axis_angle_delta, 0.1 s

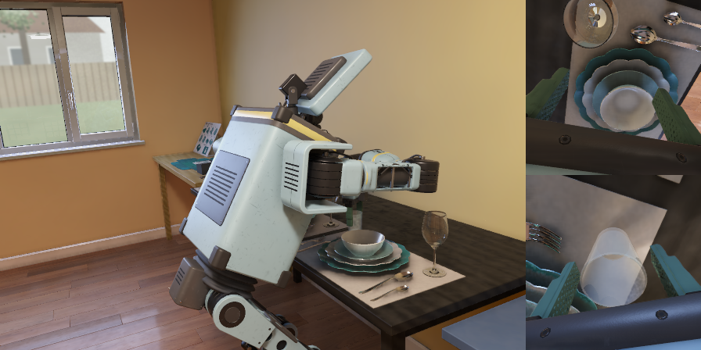R 403 54 68, 0 2 -100, 87 48 1, 79. L 363 259 233, 0 0 -100, -100 0 0, 93. Base. Camera -519 -1142 566, 42 89 -21, 90 -44 -7

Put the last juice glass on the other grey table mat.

right position: 0.0 -0.7 4.3; rotation: -0.59 0.74 0.32 0.2
left position: 0.0 0.0 0.0
base: 0.0 0.0 0.0
